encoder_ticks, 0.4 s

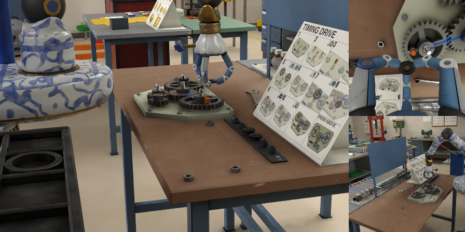R joints -25 41 -32 109 33 40 -82, 506 0 95, 1 0 -100, 58 82 0, 29, tips 0 -22 132, 20 11 132, -19 10 131. Torso joints 580. Base. Camera 71 -1472 452, 21 94 -28, 97 -22 -3
1759,2513,1680,3285,2429,2498,1117,29,0,-22,132,20,11,132,-19,10,131,580,0,0,2048

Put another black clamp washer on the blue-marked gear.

1700,2522,1703,3308,2440,2466,1176,14,0,-19,130,14,8,129,-14,8,130,580,0,0,2048
